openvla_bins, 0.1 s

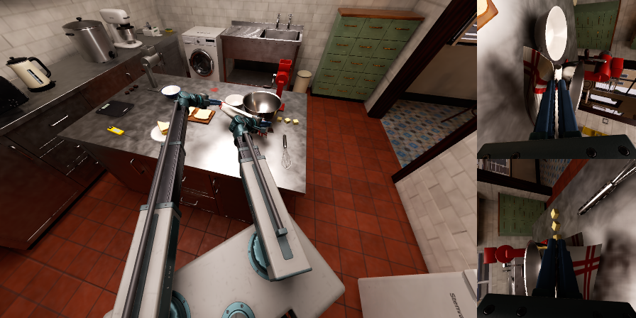R 165 -191 869, 71 -17 69, -27 84 48, 2. L -121 -353 998, 70 -18 69, 26 -84 -48, 3. Camera 704, 0 -62 -78

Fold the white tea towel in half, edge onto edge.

128 128 128 128 128 128 0 128 128 128 128 128 128 19
